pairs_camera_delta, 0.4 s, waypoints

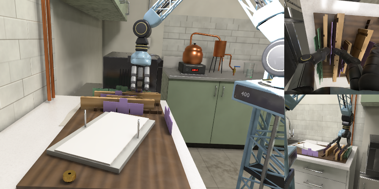R -13 -38 1036, -6 98 17, 2 17 -98, 8, tips 0 -17 176, 30 124 158, 0 15 178, -30 124 158. Camera 331, 6 -96 -26

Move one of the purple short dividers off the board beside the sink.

position x=+0 y=+3 z=+1 rotation rx=-0.2 ry=+0.0 rz=+0.2 grip=-3 thumb thumb_x=+0 thumb_y=+2 thumb_z=+0 index index_x=+0 index_y=+1 index_z=-1 middle middle_x=+0 middle_y=-2 middle_z=+0 ring ring_x=+0 ring_y=+1 ring_z=-1
